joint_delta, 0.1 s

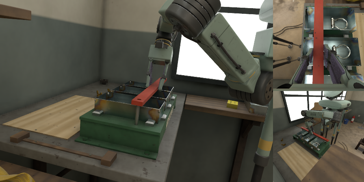R joints -54 119 72 128 -117 -113 13, 542 3 140, 0 47 -88, 100 2 0, 30. Torso joints 617. Base. Camera 405 762 289, 25 -94 -23, -96 -28 9

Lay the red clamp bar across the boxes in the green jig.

R506496511508507504491484 B500500500
